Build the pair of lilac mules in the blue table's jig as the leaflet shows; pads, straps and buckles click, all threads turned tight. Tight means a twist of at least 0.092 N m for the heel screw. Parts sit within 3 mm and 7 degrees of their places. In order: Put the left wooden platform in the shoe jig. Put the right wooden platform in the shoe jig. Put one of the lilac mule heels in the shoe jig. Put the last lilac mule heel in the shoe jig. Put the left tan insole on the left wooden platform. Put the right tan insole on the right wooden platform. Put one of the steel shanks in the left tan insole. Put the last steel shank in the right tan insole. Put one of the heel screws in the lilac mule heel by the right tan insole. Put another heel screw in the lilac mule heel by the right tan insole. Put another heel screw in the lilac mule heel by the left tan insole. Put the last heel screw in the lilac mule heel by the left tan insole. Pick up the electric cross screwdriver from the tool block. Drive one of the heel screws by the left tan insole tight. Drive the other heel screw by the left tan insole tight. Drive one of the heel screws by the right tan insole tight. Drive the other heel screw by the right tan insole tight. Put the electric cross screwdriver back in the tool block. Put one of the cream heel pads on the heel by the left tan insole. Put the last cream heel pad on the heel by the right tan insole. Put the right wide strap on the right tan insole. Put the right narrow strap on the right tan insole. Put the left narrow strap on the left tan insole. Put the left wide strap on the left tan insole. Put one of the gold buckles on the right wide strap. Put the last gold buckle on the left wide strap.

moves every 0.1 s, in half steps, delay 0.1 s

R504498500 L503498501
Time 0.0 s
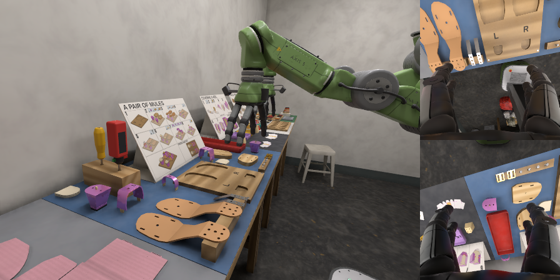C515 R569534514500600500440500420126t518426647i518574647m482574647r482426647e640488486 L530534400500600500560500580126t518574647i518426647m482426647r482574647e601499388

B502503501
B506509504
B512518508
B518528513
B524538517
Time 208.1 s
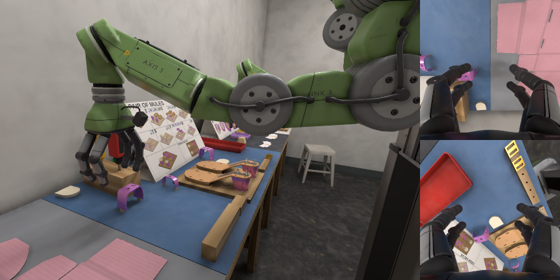C515 R539547492500600500552500415095t518444647i518554647m482555647r482445647e589508438 L451545360500600500456500410068t519542647i518458647m482458646r482542647e524506341

Rt500507500i500488500m500489500r500511500 L465428591
Rt500508500i500495500m500490500r500510500 L465430591
Rt500508500i500495500m500495500r500505500 L466430593
Rt500508500i500497500m500496500r500504500 L465434596
Rt500499500i500496500m500497500r500504500e498502501 L463438597e450420559
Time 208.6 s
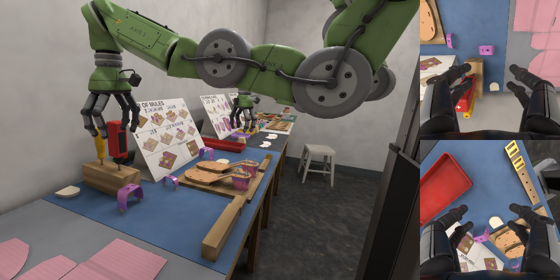C515 R539547492500600500552500415072t518454647i518542647m482541647r482459647e589508438 L441528385501600500456500410068t519542647i518458647m482458646r482542647e510489354

Rt500512499i500477496m500477496r500523496 L465454591e452436558
Rt500503500i500499500m500499500r500501500 L468470583
Rt500504500r500495500 L479498558501502502500
L488516532
L496522511
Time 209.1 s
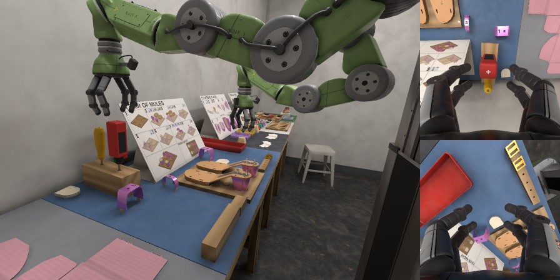C515 R539547492500600500552500415060t518461647i518536646m482536647r482464646e589509438 L433520405501600499455500411068t519542647i518458647m482458646r482542647e499473368

hold
hold
L502502495
hold
hold
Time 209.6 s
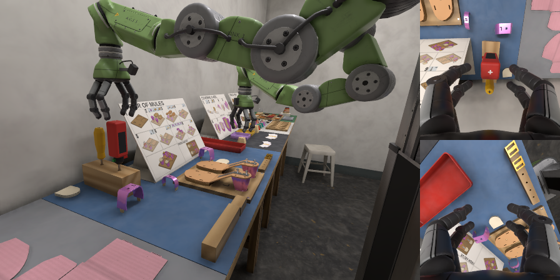C515 R540547492500600500552500415062t518461647i518539647m482539647r482461646e589509438 L433523406500600500455500411068t519542647i518458647m482458646r482542647e499475368

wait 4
L502498495
hold
hold
hold
L503514496
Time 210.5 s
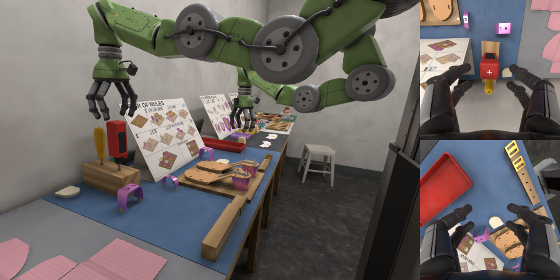C515 R539547492500600500552500415062t518461647i518539647m482539647r482461646e589509438 L433523405500600500455500411068t519542647i518458647m482458646r482542647e499475368

R503498496 L503530496
L503546496500502500500
L501552497
L503564496500502500500e498548501
L504568498
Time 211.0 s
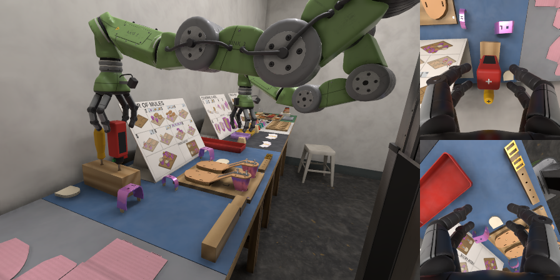C515 R540547492500600500552500415062t518461647i518539647m482539647r482461646e589509438 L433533405500600500454500411068t519542647i518458647m482458646r482542647e499481368

L504566498
L502554499
L503548496
L502536499
L502524499
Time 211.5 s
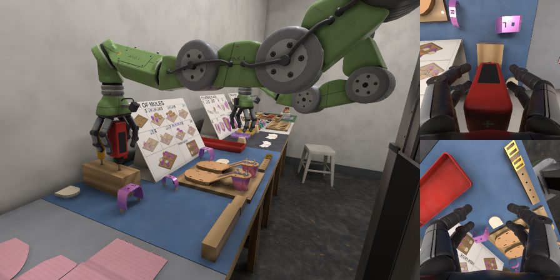C515 R540547492500600500552500415062t518461647i518539647m482539647r482461646e589509438 L433548405501600499454500411068t519542647i518458647m482458646r482542647e500491368

L502512499
L503506496
hold
hold
hold
L502500499t500497500i500503500m500503500r500497500
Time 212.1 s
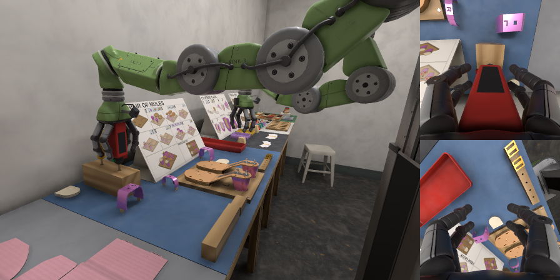C515 R540547492500600500552500415062t518461647i518539647m482539647r482461646e589509438 L433551405500600500454500411068t519542647i518458647m482458646r482542647e500493367

Lt500495500i500505500m500505500r500495500
Lt500495500
Lt500495500i500505500m500505500r500495500
L503500496498500501500t500495500i500505500m500505500r500495500
Lt500495500i500505500m500505500r500495500
Lt500495500i500505500m500505500r500495500
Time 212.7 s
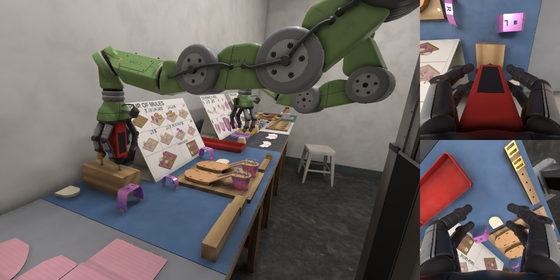C515 R540547492500600500552500415062t518461647i518539647m482539647r482461646e589509438 L433551405500600499454499411054t519535647i518465647m482464646r482535647e500493368

Lt500495500i500505500m500505500r500495500
Lt500495500i500505500m500505500r500495500
Lt500494500i500506500m500505500r500495500
Lt500494500i500506500m500505500r500495500
Lt500499500i500501500m500499500r500495500
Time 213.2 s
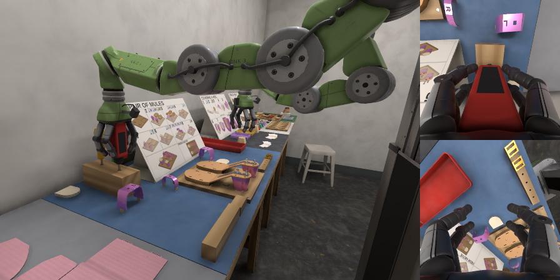C515 R540547492500600500552500415062t518461647i518539647m482539647r482461646e589509438 L433551405500600499454499411040t519527647i518471647m482471647r482528647e500493368

Lt500491497i500513496m500512497r500489497
L502498499t500475490i500535485m500534486r500467486
L502490499t500462480i500551469m500550470r500451470
L502478499t500460477i500554464m500553466r500448466
L502458499i500553465
L504440498t499461478m500552467
